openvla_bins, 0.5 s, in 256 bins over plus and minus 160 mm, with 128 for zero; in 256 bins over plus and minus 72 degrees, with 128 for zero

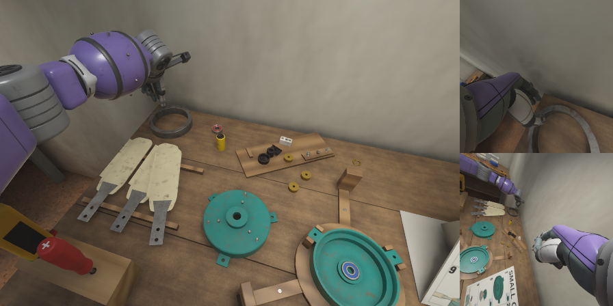R 423 -109 143, 0 65 76, -58 -62 53, 0, tips 33 78 94, 28 106 124, 6 40 64, -10 38 58. L -227 -172 715, 0 66 75, 60 60 -53, 30, tips 15 -24 125, 23 -70 126, 6 -69 126, -10 -40 66. Base. Head 17 49. Camera 489, 0 -66 -75

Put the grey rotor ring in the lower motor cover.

128 128 128 128 128 128 0 128 128 128 128 128 128 128 128 128 128 128 128 126 127 130 129 127 128 79 128 128 128 128 128 128 128 128 128 128 128 128 128 128 128 128 128
